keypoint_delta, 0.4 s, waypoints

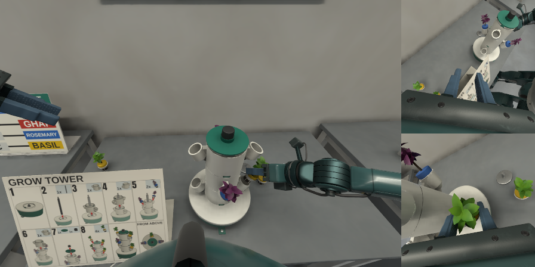R 180 437 310, -50 68 53, 86 42 28, 37. L -307 182 269, 58 74 33, 50 -1 -87, 30. Base. Camera 625, 0 66 75, 100 0 0

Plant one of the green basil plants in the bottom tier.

R500504500529514510465484489 L500500500 B500500500
